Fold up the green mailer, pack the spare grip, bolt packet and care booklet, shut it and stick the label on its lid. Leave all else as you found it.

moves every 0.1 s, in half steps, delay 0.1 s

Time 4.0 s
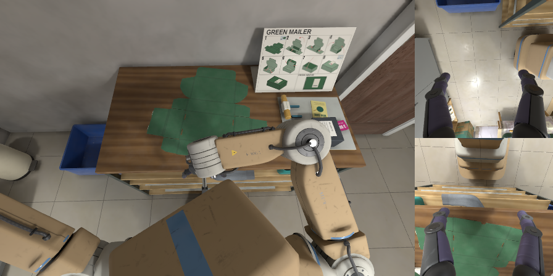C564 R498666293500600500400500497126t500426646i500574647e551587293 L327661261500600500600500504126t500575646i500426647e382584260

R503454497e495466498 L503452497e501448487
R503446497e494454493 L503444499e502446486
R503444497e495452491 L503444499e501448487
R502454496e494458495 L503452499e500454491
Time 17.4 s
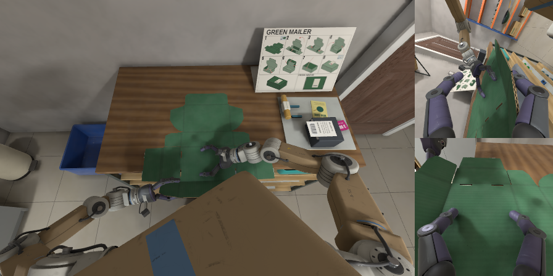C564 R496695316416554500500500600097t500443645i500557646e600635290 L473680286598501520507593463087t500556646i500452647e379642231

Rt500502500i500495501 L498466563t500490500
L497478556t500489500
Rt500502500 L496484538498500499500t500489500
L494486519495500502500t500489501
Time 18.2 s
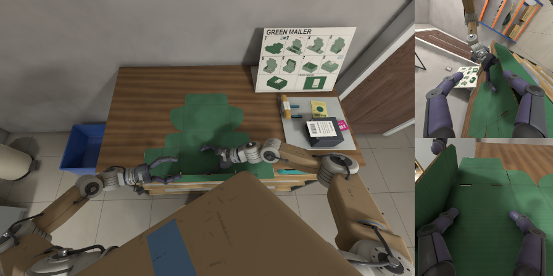C564 R496695316416553500500500600097t500442645i500556646e600635290 L470668300598505517504586450074t500543646i500452647e378639240

L486482507483504503500t500505500
L494492499493502501500t500506500
Lt500505500
Lt500503500
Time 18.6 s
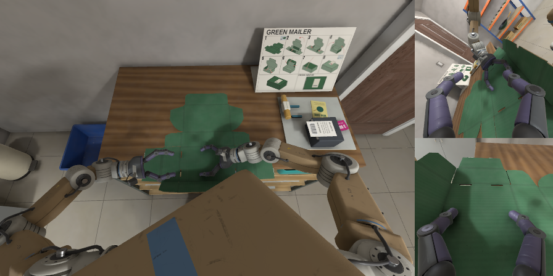C564 R496695316415553500500500600097t500442645i500556646e600635290 L467664302599510513500578438077t500546646i500452647e376635242

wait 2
L500500500
L499500502
hold
L499498502
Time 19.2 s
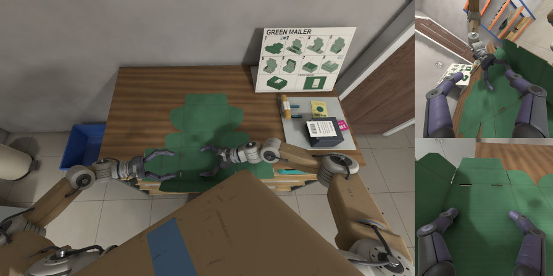C564 R496695316416553500500500600097t500442645i500556646e600635290 L467664303599510513500578438079t500548646i500452647e376635242

hold
hold
R500522491 L488504508490496502500
R500518491t500502501i500498501 L477512518477492503500
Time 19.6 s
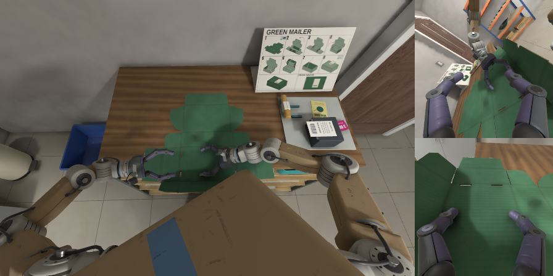C564 R496695316416553500500500600097t500442645i500556646e600635290 L467664303599510513500578438079t500548646i500452647e376636243

R500516491502500495500t500500501i500500501 L458520534462486502500
R501512492504500495500i500501501 L446526546450482504500
R501510492511500496500 L439532552440480506500
R500510491517500497500 L438532553438480507500
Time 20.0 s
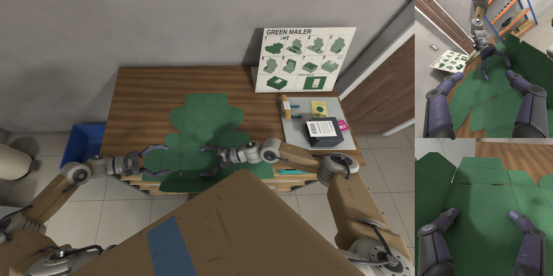C564 R496695316416554501500500600097t500443646i500557646e600635290 L459669310597516519505560420079t500548646i500452647e376635244

R500510491521500498500t500498500 L438534555438478507500
R501510492521500498500 L442536555440478506500
R501510492519500497500 L458554554440478501500
R501512492519500497500t500498501e504504495 L481570551440480497500
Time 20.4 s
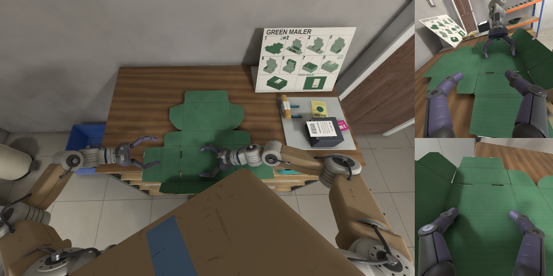C564 R496694315416554506500489599098t500443646i500557647e602636289 L446677322593529523517520404079t500548646i500452647e378633252

R501512492519500497500 L509574544449482492500
R501514494514502498500t500497501 L533562533464486492500
L558538517481492494500
R502516496506502496500t500497500 L574510507495498496500
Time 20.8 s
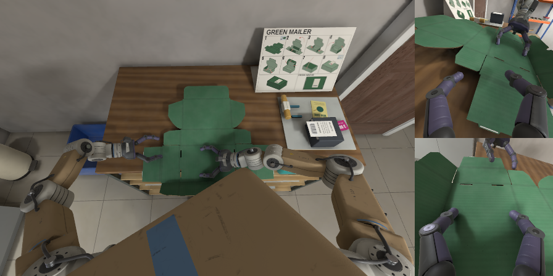C564 R496694315416553511500480598098t500443646i500557647e604635288 L447691331592532522529483406079t500548646i500452647e390636267

R502516496 L559472496511502500500
L537442491524506504500
L534432487533510509500
L549436485538514508500e482496481
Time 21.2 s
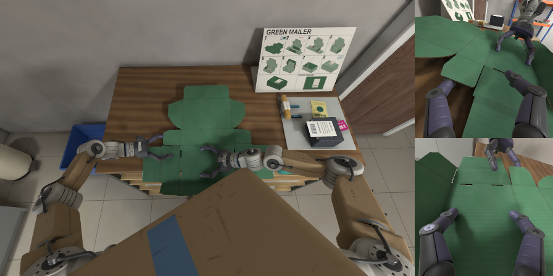C564 R496694315416553511500479598098t500443646i500557647e604636288 L458687331592531523528488405080t500548646i500452647e391641264

L553456489530514507500
Rt500496499 L542480495514512502500
L497508501496508498500
L455532508482502496500
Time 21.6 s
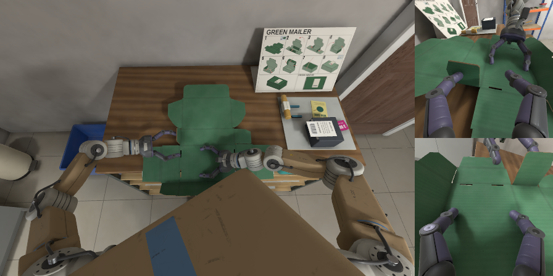C564 R496694315416553511500479598098t500443646i500558647e604635288 L468679329593531520519508402080t500548646i500451647e390641263

L463554518472500494500i500501499
Rt500496500 L502562529468502494500i500501500e578476595
L537548534473502497500e589478589
L556528532482502501500
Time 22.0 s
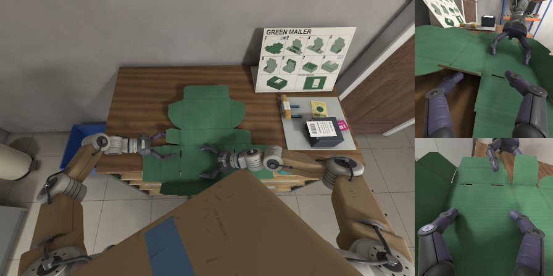C564 R496694315416553512500479598098t500443646i500557647e604636288 L463689333595530513517490402079t500548646i500452646e398637275

R502516496502500496500 L554514520
R502518496497500497500 L541504512
R502518496489500495500 L522500505503500503500
R502520496483500494500 L506500501507500503500
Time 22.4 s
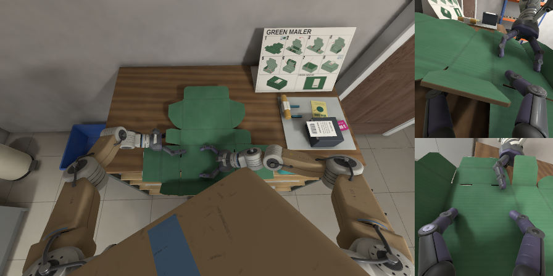C564 R496694315416553510500482598098t500442646i500557647e603636288 L473693338595530510516482403079t500548646i500452647e411635284

R501520498478500495500 L499498497508502501500
R502520496476500496500 L499496497508502501500i500499500
R502518496476500496500t500495500 L500494500510502502500
R502518496477500496500i500500501 L502494501510502502500
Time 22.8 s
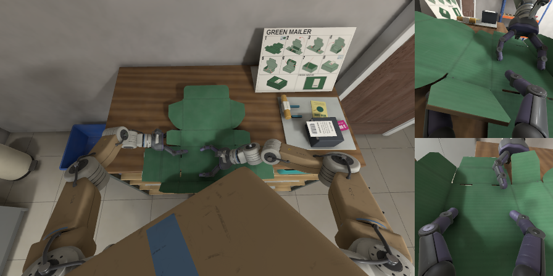C564 R496695316416554502500497600099t500442646i500558646e600635290 L474694339594532510515486402080t500548646i500452647e411636284

R504516495484500497500t500499500
Rt500503500 L503494499504500502500
Ri500499502
R503520493t500503500
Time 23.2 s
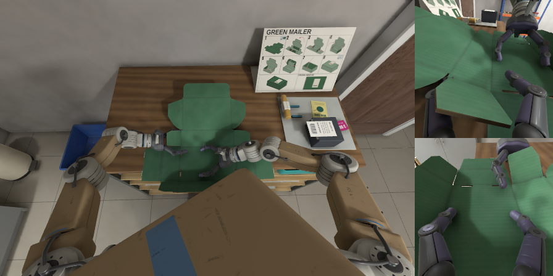C564 R496695316416554498501504600103t500439646i500558646e599635291 L474694339594532511515490402080t500548646i500452647e411636283

Ri500499502 L502494496
R503520493489498495500 L504492491511498505500
Ri500498501 L507490485518496513500i500501499
L506484481525494518500
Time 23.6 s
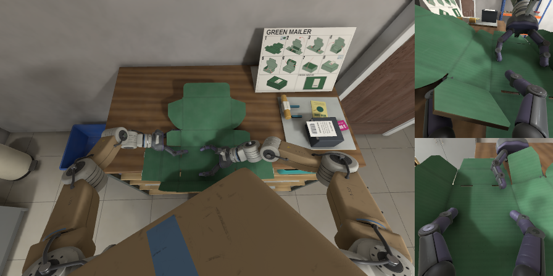C564 R496695316416554499501503600100t500442646i500558647e599635290 L474694338594533512516492402082t500548646i500450647e408637281

L508482477530492520500i500504500
L510484467535488516500i500505501
L512486459535486509500i500506501
L512494449533484504500i500508501
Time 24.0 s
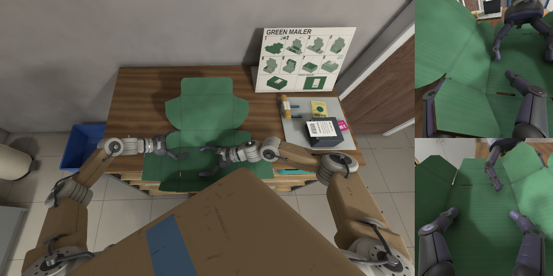C564 R496695316416554499501503600099t500442646i500558646e599635290 L475691335587541526522513403085t500548646i500447646e397644267

Ri500498502 L512504444531484499500i500510501
L508514462532492497500i500512501
L504522482536498499500i500513501
L502524495531500499500i500513501
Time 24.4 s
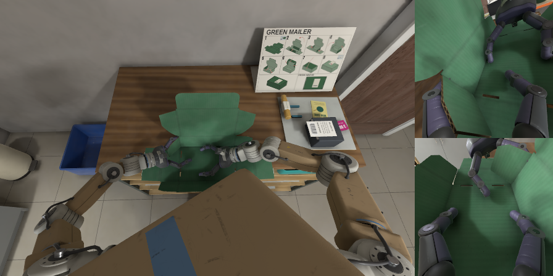C564 R496695316416554499501503600100t500442646i500559646e599635291 L477691327584534543531535412085t500548646i500447646e392650250

R503518493i500497501 L502526496524500500500t500502500i500508501
R503512493 L502528501515500505500i500502501
R502504495i500495501
R503486497 Li500501500
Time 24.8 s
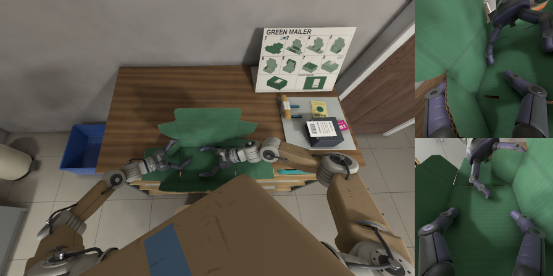C564 R496695315416554499500503600102t500442646i500560646e599634291 L477690327586523547532547418077t500545645i500452647e394653248

R503470497i500493501
R503470499i500496501
Ri500501500
hold
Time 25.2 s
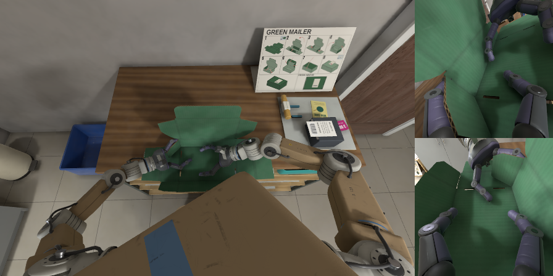C564 R496691315417556496500507600096t500442646i500555647e600632292 L477691327586523546532547417079t500545645i500450646e394653248

Ri500502499
Li500502501
hold
R502498501 Li500502500
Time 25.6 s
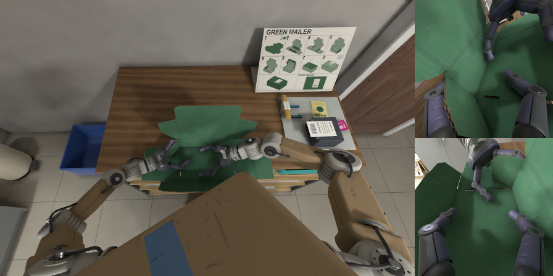C564 R496691315417556496500508600098t500442646i500557647e600632292 L477691327586523546532546417079t500545645i500449646e394652248

R503498503
hold
hold
hold
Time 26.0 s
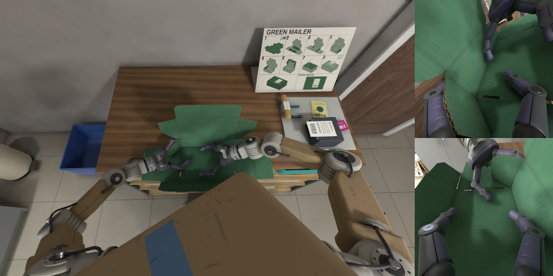C564 R496691316417556495500508600098t500442646i500557647e600632292 L477691327586523546532546417080t500545645i500449646e394652248

R525496498502500501500t500513500i500488500
R553494495504500502500e548488487
R586492495505498504500i500488500e573482474
R606488493506498507500t500504500i500489500e585478464
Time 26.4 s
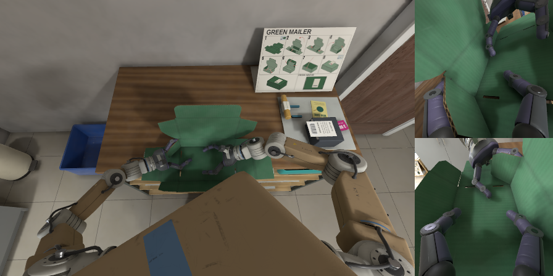C564 R501690315417555496500507600081t500452646i500549647e604631291 L477691327586523546532546417080t500545645i500449646e394653248

R613488492506498507500t500503500i500495500
R616488491506498505500t500504500i500495500
R615490499505496504500t500497500i500499500
R618492507505498502500t500498500i500496500
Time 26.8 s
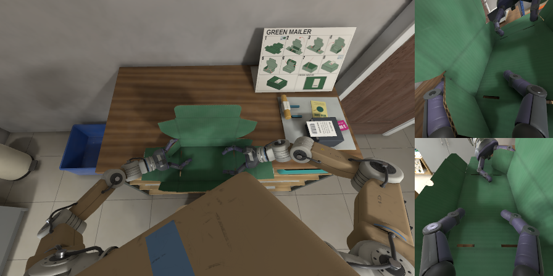C564 R524688314415552498499502600067t500457646i500540647e622626282 L477691327586523546532547417080t500545645i500448646e393652248

R614496521503498499500t500505500i500498500
R610502528t500503500
R607502535498498495500t500502500i500499500
R598502545499500493500t500501500i500498500
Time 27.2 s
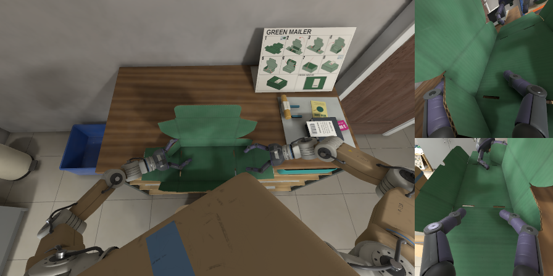C564 R548687317415552498498500600062t500459646i500538647e631620275 L477691327586523546532547417080t500545645i500448646e393652248

R561500569
R513500587
R459500567t500502500i500501500e443500558 L499526502507496508500
R425500521
